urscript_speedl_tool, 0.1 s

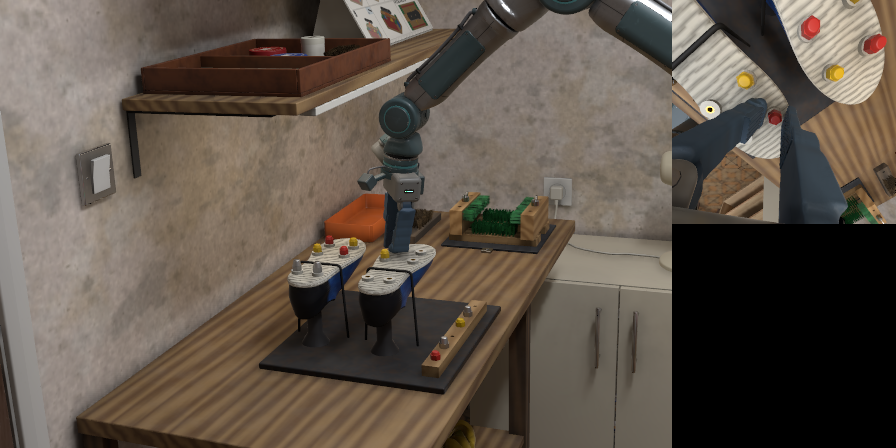R 80 572 1770, -11 99 10, -24 -12 96, 23. Camera 1557, -1 29 96, 100 5 0

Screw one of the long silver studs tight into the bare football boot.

speedl(in_tool([-0.006, -0.003, -0.006, 0.00, 0.00, 0.00]), a=5)
rq_move(190)
